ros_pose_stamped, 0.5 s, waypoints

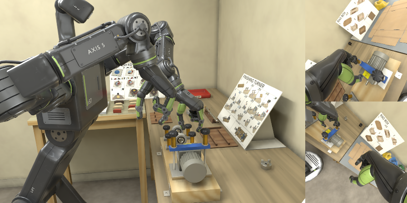R 385 -302 1169, -33 -10 -94, 90 27 -34, 26, tips 15 18 124, 15 75 126, 7 44 74, -10 40 66, -22 39 60. L 472 -45 1034, 0 0 -100, -97 26 0, 25, tips 15 -18 124, 16 -72 125, 6 -44 74, -10 -40 66, -22 -39 59. Base. Camera 520 -924 1407, -20 94 -29, 98 19 -5
right_pose: {position: {x: 0.3849, y: -0.3016, z: 1.1688}, orientation: {x: -0.587, y: -0.791, z: 0.140, w: 0.102}}
right_gripper: {position: 0.0262}
right_thumb: {thumb_x: 0.0150, thumb_y: 0.0184, thumb_z: 0.1242}
right_index: {index_x: 0.0148, index_y: 0.0754, index_z: 0.1258}
right_middle: {middle_x: 0.0066, middle_y: 0.0439, middle_z: 0.0739}
right_ring: {ring_x: -0.0098, ring_y: 0.0400, ring_z: 0.0658}
right_little: {little_x: -0.0215, little_y: 0.0388, little_z: 0.0596}
left_pose: {position: {x: 0.4716, y: -0.0446, z: 1.0342}, orientation: {x: -0.608, y: 0.794, z: 0.000, w: 0.002}}
left_gripper: {position: 0.0247}
left_thumb: {thumb_x: 0.0150, thumb_y: -0.0180, thumb_z: 0.1239}
left_index: {index_x: 0.0156, index_y: -0.0719, index_z: 0.1249}
left_middle: {middle_x: 0.0063, middle_y: -0.0436, middle_z: 0.0742}
left_ring: {ring_x: -0.0101, ring_y: -0.0401, ring_z: 0.0658}
left_little: {little_x: -0.0218, little_y: -0.0393, little_z: 0.0594}
base: {forward: 0.0000, left: 0.0000, turn_left: 0.000}

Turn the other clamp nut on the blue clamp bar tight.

right_pose: {position: {x: 0.3855, y: -0.3011, z: 1.1687}, orientation: {x: -0.587, y: -0.791, z: 0.140, w: 0.103}}
right_thumb: {thumb_x: 0.0152, thumb_y: 0.0185, thumb_z: 0.1242}
right_index: {index_x: 0.0148, index_y: 0.0752, index_z: 0.1258}
right_middle: {middle_x: 0.0066, middle_y: 0.0438, middle_z: 0.0735}
right_ring: {ring_x: -0.0098, ring_y: 0.0400, ring_z: 0.0655}
right_little: {little_x: -0.0214, little_y: 0.0388, little_z: 0.0596}
left_pose: {position: {x: 0.4779, y: -0.0313, z: 1.0336}, orientation: {x: -0.609, y: 0.793, z: 0.001, w: 0.002}}
left_gripper: {position: 0.0285}
left_thumb: {thumb_x: 0.0157, thumb_y: -0.0182, thumb_z: 0.1239}
left_index: {index_x: 0.0135, index_y: -0.0792, index_z: 0.1255}
left_middle: {middle_x: 0.0062, middle_y: -0.0436, middle_z: 0.0743}
left_ring: {ring_x: -0.0103, ring_y: -0.0407, ring_z: 0.0658}
left_little: {little_x: -0.0215, little_y: -0.0393, little_z: 0.0595}
base: {forward: 0.0000, left: -0.0001, turn_left: 0.000}
